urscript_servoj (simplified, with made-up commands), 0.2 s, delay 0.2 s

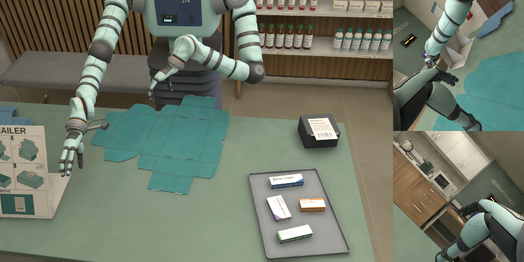R joints 68 18 -19 27 17 -19 28, 801 -214 173, 58 3 -81, 81 3 58, 81, tips 13 -11 103, 18 89 104, 3 90 105. L joints 41 23 -48 127 52 -100 68, 384 -40 159, 15 -13 -98, -74 64 -20, 81, tips 13 11 103, 18 -89 104, 3 -90 105. Torso joints 321. Base. Camera 1475 277 967, -74 -13 -67, -13 99 -4
right: servoj([1.1857, 0.3082, -0.3356, 0.4742, 0.2896, -0.3312, 0.4944])
right: rq_move(0)
right: set_thumb([0.013, -0.011, 0.103])
right: set_index([0.018, 0.089, 0.104])
right: set_middle([0.003, 0.090, 0.105])
left: servoj([0.7166, 0.4032, -0.8448, 2.2168, 0.9121, -1.7457, 1.1799])
left: rq_move(0)
left: set_thumb([0.013, 0.011, 0.103])
left: set_index([0.018, -0.089, 0.104])
left: set_middle([0.003, -0.090, 0.105])
set_torso([0.321])
set_base([0.000, 0.000, 0.0000])

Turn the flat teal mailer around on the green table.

right: servoj([1.1952, 0.3096, -0.3460, 0.4475, 0.3124, -0.3117, 0.4757])
right: set_thumb([0.013, -0.010, 0.103])
left: servoj([0.7237, 0.3952, -0.8469, 2.2012, 0.9118, -1.7429, 1.1773])
left: set_middle([0.003, -0.089, 0.105])
set_base([0.000, 0.001, -0.0001])
